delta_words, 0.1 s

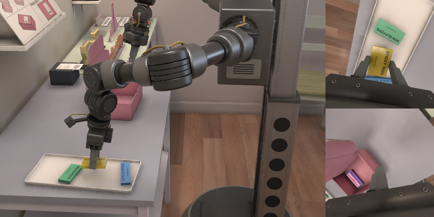R -147 648 1812, -25 96 -14, 56 26 79, 0. L -223 727 1121, -17 98 1, 2 0 100, 49. Base. Camera 798, -1 44 90, 100 2 0

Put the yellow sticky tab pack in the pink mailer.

R right 0 L right 1 up 37 away 14 tipaway 0 close 2 B500500500
